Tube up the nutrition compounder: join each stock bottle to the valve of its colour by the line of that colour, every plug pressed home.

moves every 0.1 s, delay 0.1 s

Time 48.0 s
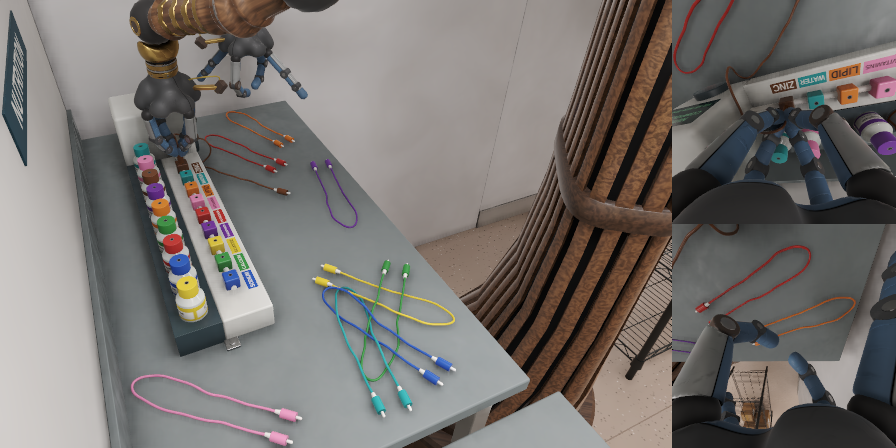C539 R449642564500600500534500594027t500477663i646500657m500523663r354500657e553558571 L416646500496600508582508444000t500512679i508499679m499492679r490500679e496539434

L502500499t500510500i514501499m501486500r488500500
R502499498 L503496499t500512501i516501500m501483501r486500501
R505500491 L503486498t500512503i516501502m500484503r485500503
R509502480 L504478496t500504501i507500501m500493501r493500501e496496487
R514506466500500500500 L507470490504498500500i502500501m500498501r499500500e500501471
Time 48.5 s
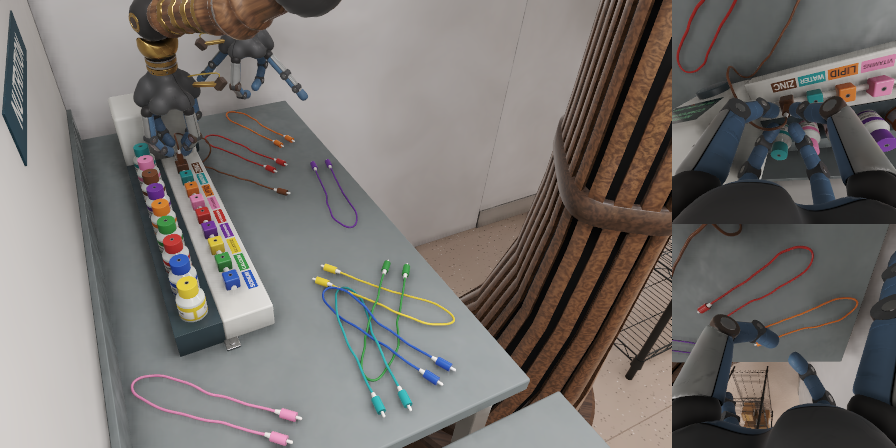C539 R449643561500600500534500594027t500477663i646500657m500523663r354500657e553559571 L416643500495600508582508444029t500525679i524500678m500476678r476500679e497539431

R518509455 L510465485508496501500t500498500i499500501
R519510451 L513467479511494502500m500501500r501500500e524523456
R518509453500501500500 L516470475513492502500i499500500e537532460
R518509456 L517472474515491503500
R518510457 L517474474516491504500
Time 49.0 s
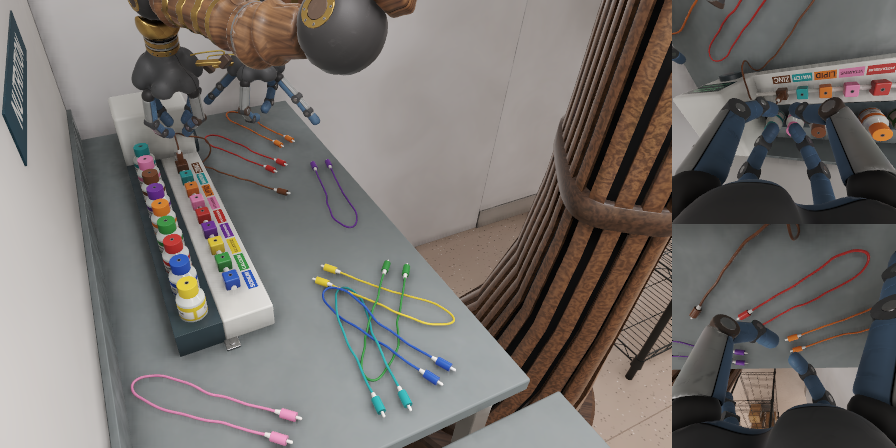C539 R458648538500600500535500594027t500477663i646500657m500523663r354500657e560565562 L422626491490596525587521455028t500524679i524500679m500476679r476500679e508549408

R517510459 L517475474516491504500
R516509460 L518476474516490505500
R517509456 L518476475515490505500
R521511448499501500500e500502485 L517477477514491505500
R522512445 L515480480513492505500
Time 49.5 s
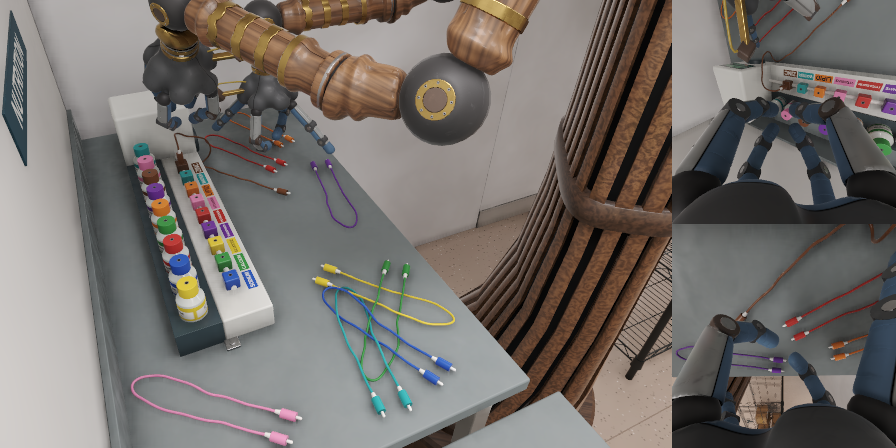C539 R467653513500600500535500594027t500477663i646500657m500523663r354500657e564569553 L430611478474583549590539480028t500524679i524500679m500476679r476500679e538567397

R520511454 L510487487508495504500
R514507467 L504494495503498502500
R507504483 L501499499
R503502494
hold
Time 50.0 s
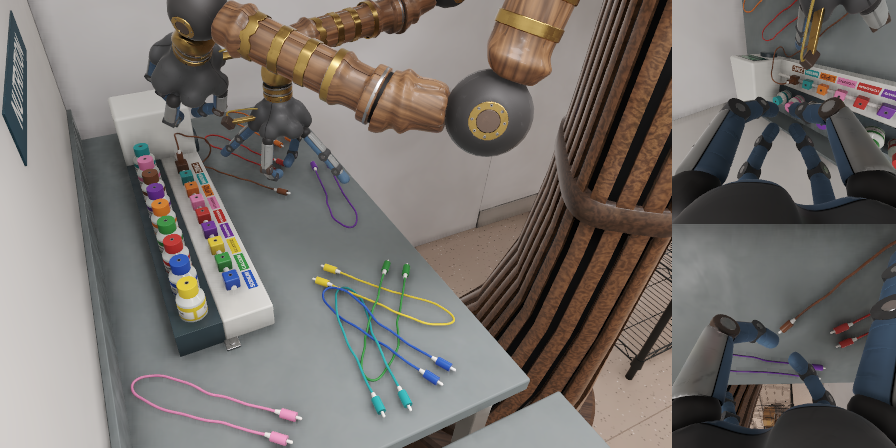C539 R474658494500600500536500593027t500477663i646500657m500523663r354500657e564569546 L433607473467577555589545490028t500524679i524500679m500476679r476500679e553574401

hold
hold
hold
hold
hold
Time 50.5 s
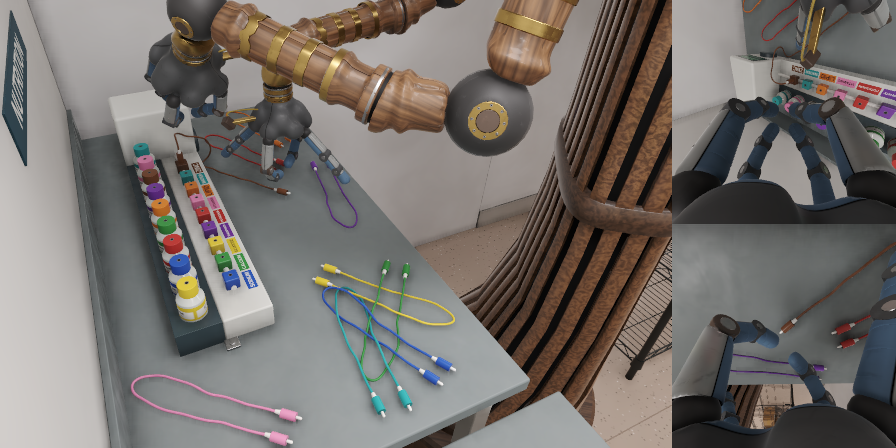C539 R475658494500600500536500593027t500477663i646500657m500523663r354500657e564569546 L433607473467577555589545490028t500524679i524500679m500476679r476500679e554574401

R500499502 L501500502
L501500503
hold
hold
R501505501500498500500 L502499500
R501511502500496500500
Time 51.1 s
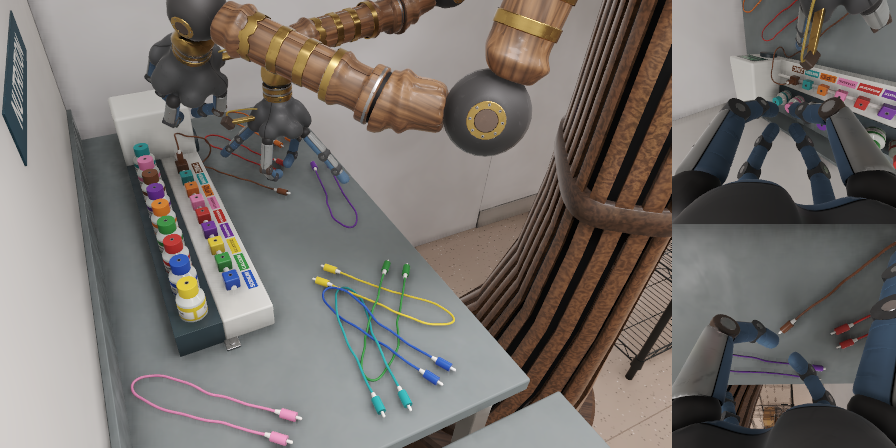C539 R474658495500600500536500593027t500477663i646500657m500523663r354500657e564569546 L433607473467577555589545490028t500524679i524500679m500476679r476500679e553574401

R501519502500493500500
R500525502500491501500
R500525502500493501500
R501522502500495501500
R501516501
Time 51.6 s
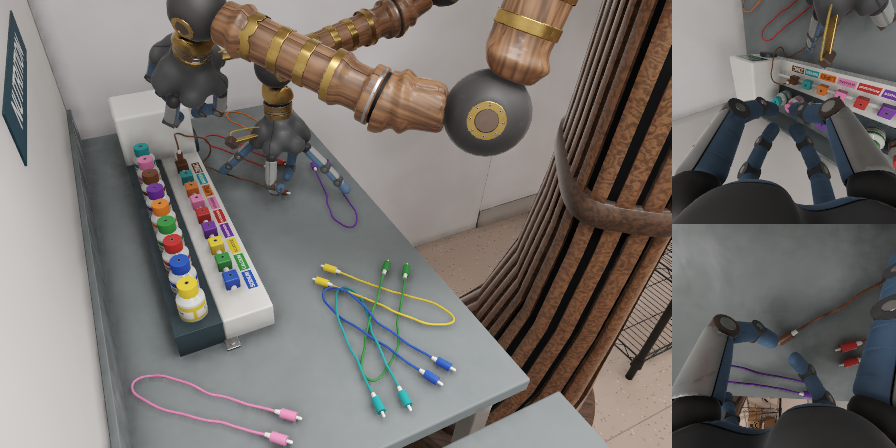C539 R474669495500600500524500597027t500477663i646500657m500523663r354500657e561568545 L433607473467577555589545490028t500524679i524500679m500476679r476500679e553574401

R502510500500499500500
R501504501
hold
hold
Rt500502500m500498500
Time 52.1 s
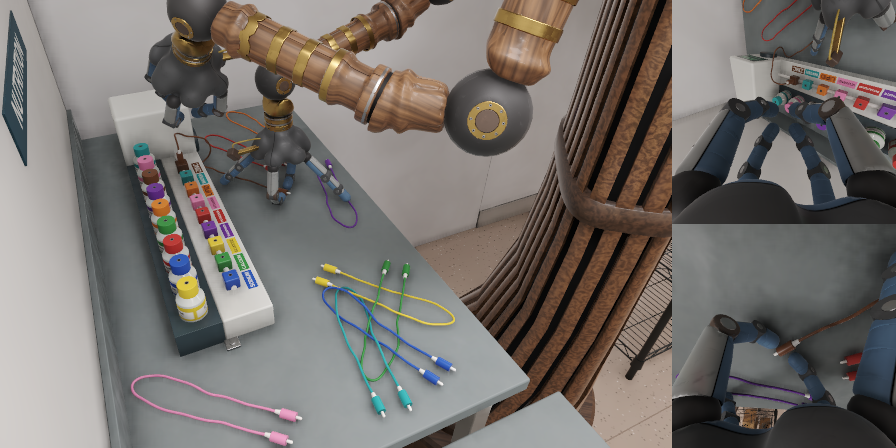C539 R474674495500600500522500598026t500477662i646500657m500523662r354500657e559567543 L433607473467577555589545490028t500524679i524500679m500476679r476500679e554574401

Rt500504500m500496500
hold
R502500501t500504501m500496501
Rt500504501m500496501
Rt500504501m500496501
Rt500504500m500495500
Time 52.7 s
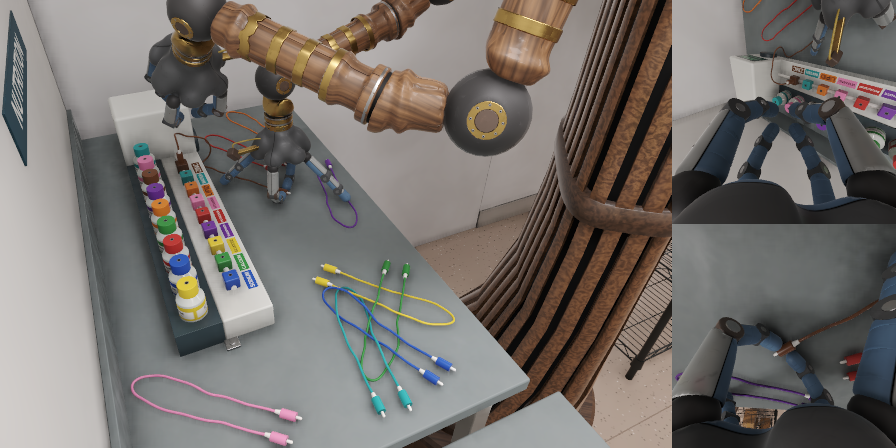C539 R474674495500600500522500598014t500484662i646500657m500517663r354500657e559567543 L433607473467577555589545490028t500524679i524500679m500476679r476500679e553574401

Rt500500499m500499500
Rt500506495i498500502m500489492r504500503
Rt500513488i494500505m500479482r507500506
Rt500518484i492500507m500474475r508500506
Rt500517486i492500506m500475478r508500506
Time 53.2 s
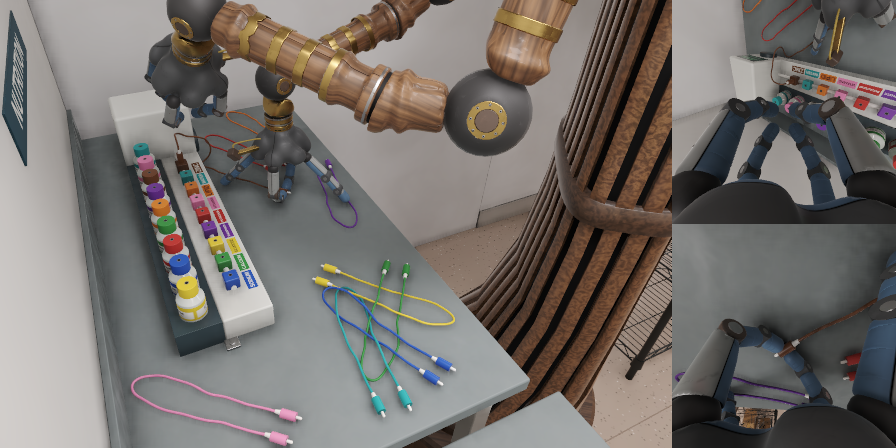C539 R474674495500600500522500598008t500486661i644500659m500514661r357500660e559567543 L433607473467577555589545490028t500524679i524500679m500476679r476500679e553574401

Ri492500506r508500506
Ri492500506r508500506
Ri492500506r508500506
Ri492500506
Rr508500505
hold
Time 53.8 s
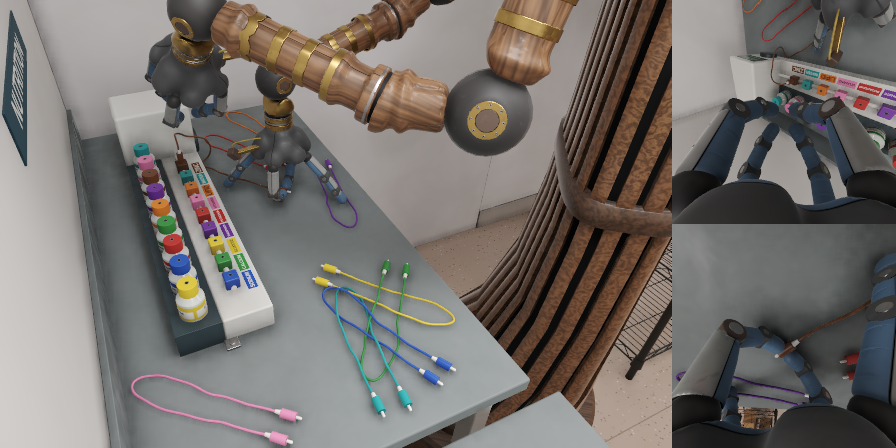C539 R474674495500600500522500598007t500487661i638500665m500513660r364500665e560567543 L433607473467577555589545490028t500524679i524500679m500476679r476500679e553574401

hold
Ri492500506r508500505
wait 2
R501496501e497498504 L502501492500503500500e496497491
R501489501500499501500e501500506 L504504480500507500500e496495485
R500478502500493504500i494500504r508500505 L505508462501512500500e496493478
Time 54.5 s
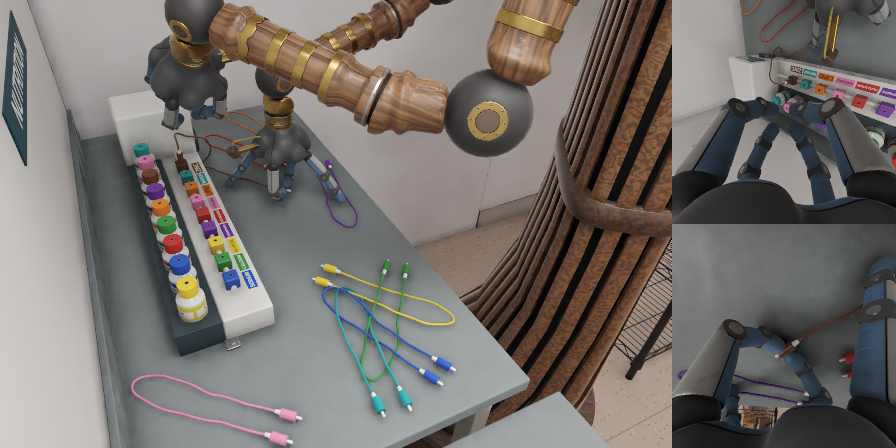C539 R474672496500600500522500598007t500487661i633500669m500513660r369500668e560567544 L434608471469577556588545487028t500524679i524500679m500476679r476500679e553573400

R499469502500485507500r508500505 L508511448501516500500e493489471
R496464504500475512500r509500505 L510513441500519500500
R494463506499467516500i498500501r508500504 L513514443500520499500
R493467507497465516500r507500504 L517512462500516499500
R493471507496467515500t500517486i497500501 L521510483499510500500
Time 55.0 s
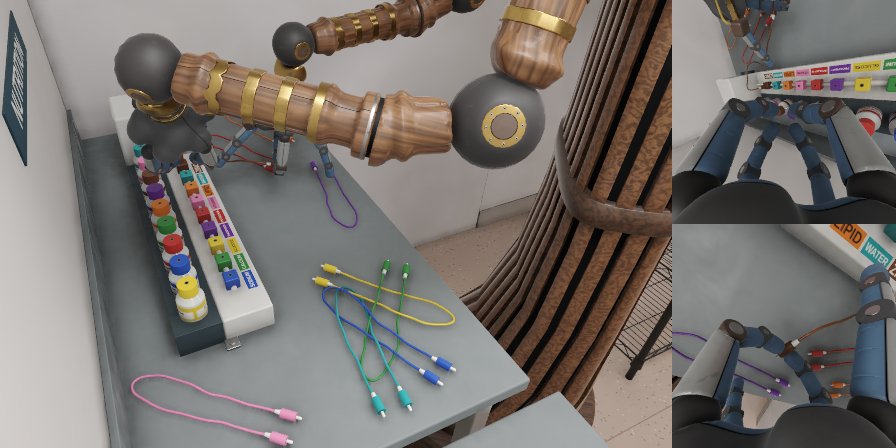C539 R471655497480598494480502598007t500487661i627500672m500513660r381500675e574573550 L439615443487576564580546462028t500524679i524500679m500476679r476500679e552569386

R493473507495469515500i497500502m499476479 L524511498499507500500
R493474508492470514500i496500502e521505504 L529511510499505499500
R492475508491470512500i496500502m499475479e509502509 L533510520e523513521
R491476508490471511500i498500501e498499514 L533509526e527515530
R493479505491475508500i498500501 L526507525e521512529
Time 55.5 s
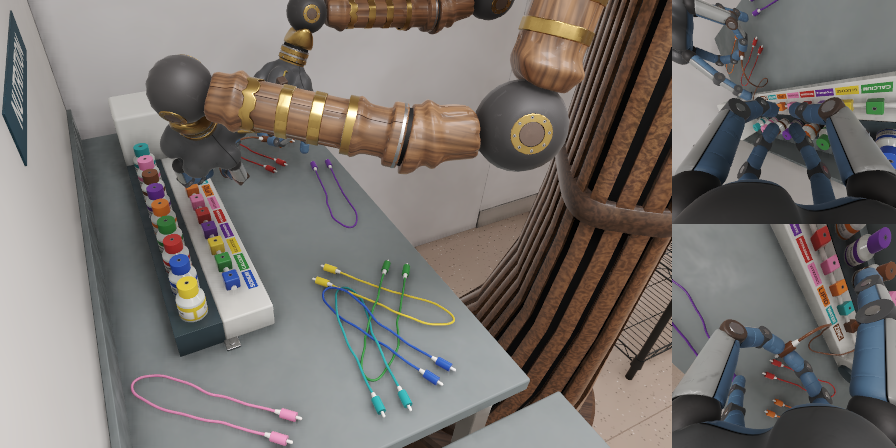C539 R466641499468588466429501570006t500487661i622500675m500513661r384500677e589577551 L453620446493576564576546454028t500523679i524500679m500476679r476500679e561573391

R494482505492480506500 L519505521
R495485504492482504500 L516505519
R495486505491482504500 L516505518
R495485504491481504500 L515504521
R494482503489476503500 L508502533
